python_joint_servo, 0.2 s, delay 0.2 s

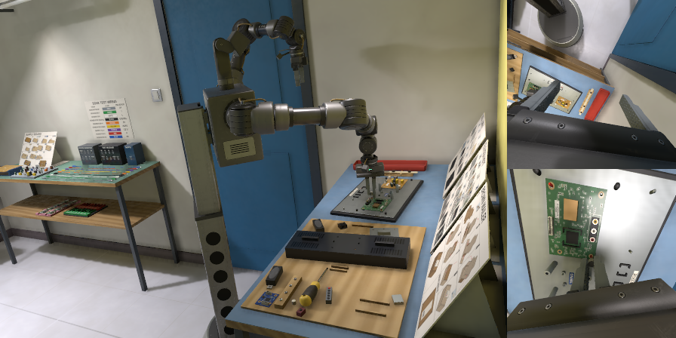R joints 86 12 -113 75 -66 2 86, 571 -137 57, 0 0 -100, -93 37 0, 11. L joints 157 31 -130 109 -76 51 128, 431 290 510, 0 0 -100, 44 90 0, 110. Torso joints 811. Base. Camera -96 -1688 738, 11 95 -30, 98 -16 -15
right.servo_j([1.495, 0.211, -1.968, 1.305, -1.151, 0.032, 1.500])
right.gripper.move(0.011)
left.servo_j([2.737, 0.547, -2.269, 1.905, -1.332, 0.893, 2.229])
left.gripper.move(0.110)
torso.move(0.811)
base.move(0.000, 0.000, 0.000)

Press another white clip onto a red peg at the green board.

right.servo_j([1.489, 0.211, -1.970, 1.293, -1.146, 0.035, 1.489])
right.gripper.move(0.000)
left.servo_j([2.736, 0.545, -2.268, 1.904, -1.331, 0.893, 2.230])
